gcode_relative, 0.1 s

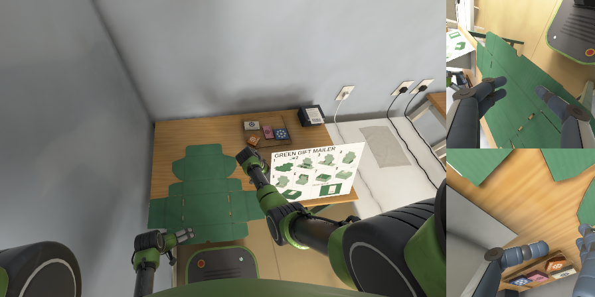R 521 -232 43, 29 -12 -95, 56 82 7, 49, tips 0 26 116, 12 92 135, -12 92 135. L 240 133 56, 25 -66 -71, -25 66 -71, 46, tips 0 32 145, 12 -31 147, -12 -31 147. Base. Camera 99 -7 1023, 51 -5 -86, -10 -99 0

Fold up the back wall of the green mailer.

T1 G91 G1 X0.0 Y0.0 Z0.0 A0.0 B0.0 C0.0 S53.2
T1 M100 (index) 0.0 3.6 -2.1
T1 M100 (middle) 0.0 1.0 -1.0
